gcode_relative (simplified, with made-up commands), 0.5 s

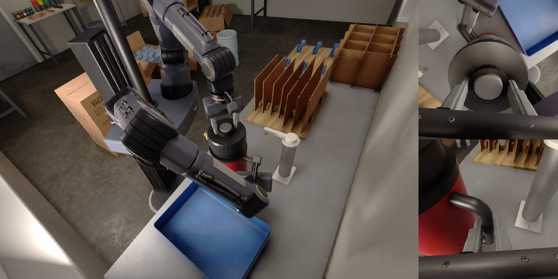R 494 -212 880, -8 82 -57, 100 9 0, 16. L 392 -176 1048, 0 0 -100, -88 -48 0, 58. Base. Camera 548 -658 1536, -29 62 -72, 95 28 -14

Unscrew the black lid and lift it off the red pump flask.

T1 G91 G1 X0.0 Y0.0 Z0.0 A0.0 B0.0 C0.0 S0.0
T2 G91 G1 X-0.4 Y-0.3 Z0.5 A0.1 B0.1 C10.4 S70.1
